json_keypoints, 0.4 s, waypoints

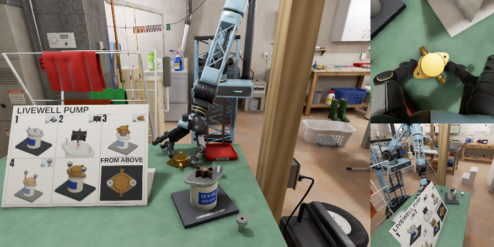R 713 -79 908, 50 -27 -82, -39 -92 7, 72, tips 0 -49 175, 30 125 157, 0 47 178, -30 122 160. Base. Camera 1400 73 1316, -92 -18 -36, -19 98 -1
{"arm": {"points": [653.2, -45.8, 1006.2, 731.5, -36.2, 904.6, 695.3, -121.1, 910.8], "thumb": [0.0, -48.8, 175.4], "index": [30.3, 124.6, 157.1], "middle": [0.0, 47.0, 178.0], "ring": [-30.3, 121.6, 159.8]}, "base": [0.0, 0.0, 0.000]}

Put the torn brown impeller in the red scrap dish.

{"arm": {"points": [652.5, -45.3, 1035.7, 729.8, -38.1, 934.3, 695.6, -118.3, 940.1], "thumb": [0.0, -45.3, 175.4], "index": [30.3, 124.1, 157.5], "middle": [0.0, 43.5, 177.9], "ring": [-30.3, 124.6, 156.8]}, "base": [-0.2, 0.0, 0.000]}
